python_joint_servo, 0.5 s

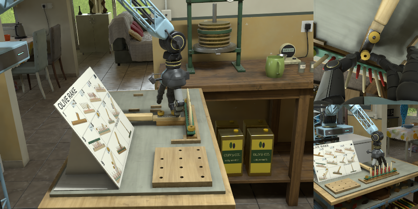R joints 14 61 27 85 -35 43 -83, 819 49 75, 0 0 -100, -35 94 0, 21, tips 0 -25 175, 30 114 165, 0 20 177, -30 112 168. Torso joints 675. Base. Camera 835 -1228 565, -6 94 -34, 100 5 -5
arm.servo_j([0.236, 1.059, 0.466, 1.483, -0.615, 0.745, -1.448])
arm.gripper.move(0.021)
arm.move_thumb(0.000, -0.025, 0.175)
arm.move_index(0.030, 0.114, 0.165)
arm.move_middle(0.000, 0.020, 0.177)
arm.move_ring(-0.030, 0.112, 0.168)
torso.move(0.675)
base.move(0.000, 0.000, 0.000)

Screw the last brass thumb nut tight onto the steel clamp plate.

arm.servo_j([0.224, 1.053, 0.447, 1.484, -0.592, 0.738, -1.378])
arm.gripper.move(0.024)
arm.move_thumb(0.000, -0.025, 0.174)
arm.move_index(0.030, 0.118, 0.162)
arm.move_middle(0.000, 0.021, 0.177)
arm.move_ring(-0.030, 0.114, 0.166)
